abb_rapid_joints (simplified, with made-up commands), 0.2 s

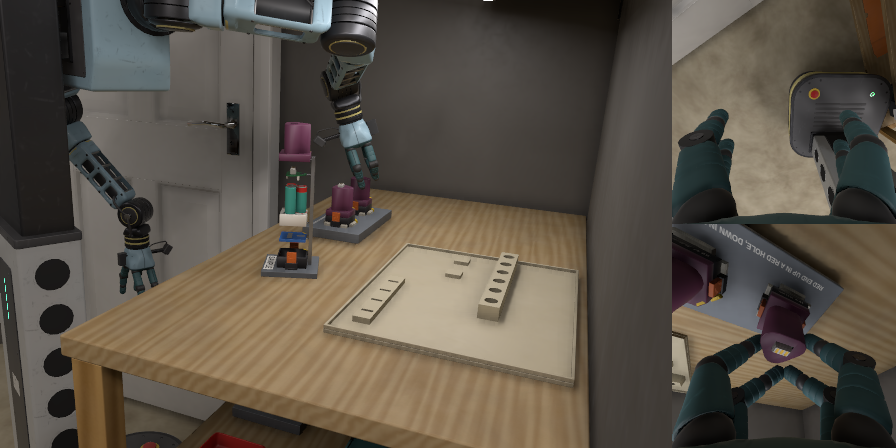R joints 86 34 -108 91 66 -72 9, 544 -187 960, 27 -20 -94, 57 82 -1, 36, tips 18 -25 131, 19 26 131, -19 6 126, -19 -7 126. L joints -9 37 -56 78 -161 43 -41, 181 249 608, 0 0 -100, 0 -100 0, 112, tips 19 66 131, 19 -66 131, -19 -66 131, -19 66 131. Torso joints 813. Base. Camera -372 -1151 1224, 63 73 -27, 77 -64 5
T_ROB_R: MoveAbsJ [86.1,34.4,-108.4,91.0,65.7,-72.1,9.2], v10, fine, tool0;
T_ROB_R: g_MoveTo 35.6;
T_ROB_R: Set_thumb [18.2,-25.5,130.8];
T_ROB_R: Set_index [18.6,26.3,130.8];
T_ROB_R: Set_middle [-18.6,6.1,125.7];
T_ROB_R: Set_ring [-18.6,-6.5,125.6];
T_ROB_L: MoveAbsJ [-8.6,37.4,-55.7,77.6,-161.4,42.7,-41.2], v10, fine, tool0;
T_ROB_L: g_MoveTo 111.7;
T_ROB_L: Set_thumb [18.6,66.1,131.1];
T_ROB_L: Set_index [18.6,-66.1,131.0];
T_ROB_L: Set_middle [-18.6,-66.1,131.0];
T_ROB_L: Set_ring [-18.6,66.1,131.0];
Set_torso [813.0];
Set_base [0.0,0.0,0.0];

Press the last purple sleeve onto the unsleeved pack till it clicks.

T_ROB_R: MoveAbsJ [84.8,33.6,-108.9,89.6,64.9,-71.0,9.4], v30, fine, tool0;
T_ROB_R: g_MoveTo 20.1;
T_ROB_R: Set_thumb [18.2,0.0,121.3];
T_ROB_R: Set_index [18.6,-11.2,113.8];
T_ROB_R: Set_middle [-18.6,-8.4,117.2];
T_ROB_R: Set_ring [-18.6,8.9,117.1];
T_ROB_L: MoveAbsJ [-8.4,37.4,-55.7,77.7,-161.1,42.9,-41.4], v10, fine, tool0;
Set_base [0.0,-0.1,0.0];
